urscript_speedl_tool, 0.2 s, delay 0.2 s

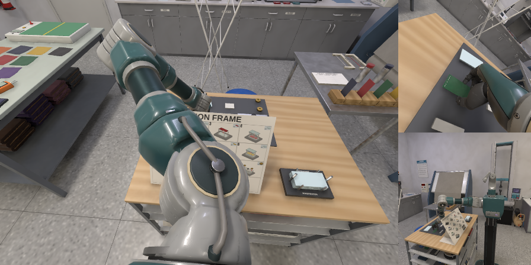R 0 619 604, 1 100 1, 9 -1 100, 23, tips 15 19 125, 15 70 125, 6 43 67, -9 40 60, -21 40 55. Base. Head -86 50. Camera 640, 0 77 64, 100 0 0

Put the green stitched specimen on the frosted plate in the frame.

speedl(in_tool([0.005, 0.003, -0.020, 0.00, 0.00, 0.00]), a=5)
rq_move(237)
set_thumb([0.000, 0.000, 0.000])
set_index([0.000, 0.000, 0.000])
set_middle([0.000, 0.000, -0.007])
set_ring([-0.005, 0.005, -0.005])
set_little([0.000, 0.000, 0.000])
set_base([0.000, 0.000, 0.00])
set_head([0.00, 0.00])
